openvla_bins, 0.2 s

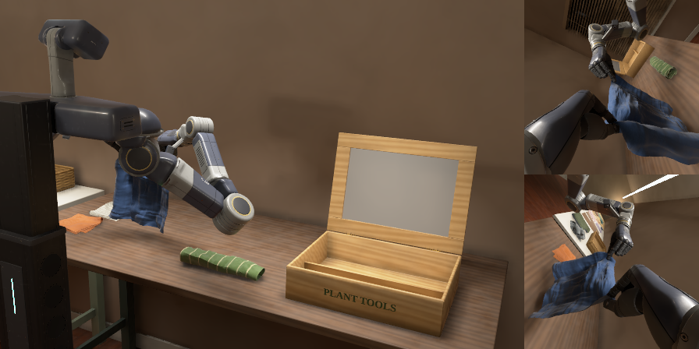R -312 -51 1811, -11 66 74, -81 -49 31, 0, tips 15 38 125, 17 52 126, 6 45 63, -10 43 56, -22 42 51. L -473 -76 1895, 46 75 48, -85 21 48, 0, tips 14 -39 126, 16 -52 126, 6 -44 63, -10 -43 57, -22 -42 51. Base. Camera 1538, 2 -97 -25

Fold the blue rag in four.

123 130 120 128 128 128 0 128 128 128 128 128 128 128 128 128 128 128 128 128 128 128 122 130 118 126 129 129 0 128 128 128 128 128 128 128 128 128 128 128 128 128 128 128 128 128 128
